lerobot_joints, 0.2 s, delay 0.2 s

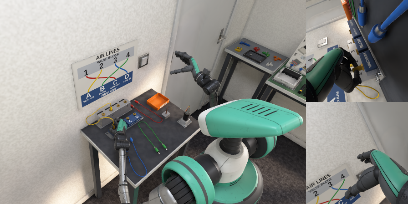R joints 43 20 -13 138 0 -78 86, 509 -146 452, 81 55 -19, 57 -70 43, 96, tips 15 -12 123, 21 106 124, 4 106 125, -13 107 122, -28 104 102. L joints 22 32 -29 102 24 -25 -62, 621 150 54, 91 21 -35, -25 97 -5, 0, tips 15 -36 106, 18 -58 108, 6 -45 62, -10 -43 56, -22 -42 51. Torso joints 276. Base. Camera -149 600 1076, 53 -51 -68, -61 -78 11
{"right_j1.pos": 43.0, "right_j2.pos": 19.6, "right_j3.pos": -13.1, "right_j4.pos": 138.5, "right_j5.pos": -0.1, "right_j6.pos": -77.8, "right_j7.pos": 85.9, "right_grip.pos": 100, "right_thumb_x.pos": 14.9, "right_thumb_y.pos": -12.0, "right_thumb_z.pos": 123.1, "right_index_x.pos": 21.1, "right_index_y.pos": 105.6, "right_index_z.pos": 124.2, "right_middle_x.pos": 3.9, "right_middle_y.pos": 106.3, "right_middle_z.pos": 125.3, "right_ring_x.pos": -12.6, "right_ring_y.pos": 106.7, "right_ring_z.pos": 121.6, "right_little_x.pos": -28.1, "right_little_y.pos": 104.4, "right_little_z.pos": 102.2, "left_j1.pos": 21.7, "left_j2.pos": 32.2, "left_j3.pos": -28.5, "left_j4.pos": 101.6, "left_j5.pos": 23.5, "left_j6.pos": -24.8, "left_j7.pos": -61.7, "left_grip.pos": 0, "left_thumb_x.pos": 15.2, "left_thumb_y.pos": -36.0, "left_thumb_z.pos": 105.8, "left_index_x.pos": 18.3, "left_index_y.pos": -57.6, "left_index_z.pos": 108.5, "left_middle_x.pos": 6.4, "left_middle_y.pos": -45.4, "left_middle_z.pos": 62.5, "left_ring_x.pos": -9.8, "left_ring_y.pos": -43.3, "left_ring_z.pos": 56.0, "left_little_x.pos": -22.1, "left_little_y.pos": -42.0, "left_little_z.pos": 50.9, "t1.pos": 276.3, "forward.pos": 0.0, "left.pos": 0.0, "turn_left.pos": 0.0}

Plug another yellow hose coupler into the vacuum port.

{"right_j1.pos": 43.1, "right_j2.pos": 19.6, "right_j3.pos": -13.1, "right_j4.pos": 138.6, "right_j5.pos": -0.1, "right_j6.pos": -77.9, "right_j7.pos": 85.8, "right_grip.pos": 100, "right_thumb_x.pos": 14.9, "right_thumb_y.pos": -12.0, "right_thumb_z.pos": 123.1, "right_index_x.pos": 21.1, "right_index_y.pos": 105.6, "right_index_z.pos": 124.2, "right_middle_x.pos": 3.9, "right_middle_y.pos": 106.3, "right_middle_z.pos": 125.3, "right_ring_x.pos": -12.6, "right_ring_y.pos": 106.7, "right_ring_z.pos": 121.6, "right_little_x.pos": -28.1, "right_little_y.pos": 104.3, "right_little_z.pos": 102.2, "left_j1.pos": 21.7, "left_j2.pos": 31.8, "left_j3.pos": -27.7, "left_j4.pos": 102.7, "left_j5.pos": 24.1, "left_j6.pos": -27.3, "left_j7.pos": -62.7, "left_grip.pos": 0, "left_thumb_x.pos": 20.8, "left_thumb_y.pos": -57.1, "left_thumb_z.pos": 92.1, "left_index_x.pos": 23.2, "left_index_y.pos": -36.2, "left_index_z.pos": 93.1, "left_middle_x.pos": 6.4, "left_middle_y.pos": -45.4, "left_middle_z.pos": 62.6, "left_ring_x.pos": -10.6, "left_ring_y.pos": -43.5, "left_ring_z.pos": 55.2, "left_little_x.pos": -21.8, "left_little_y.pos": -42.0, "left_little_z.pos": 50.9, "t1.pos": 276.3, "forward.pos": 0.0, "left.pos": 0.1, "turn_left.pos": 0.0}
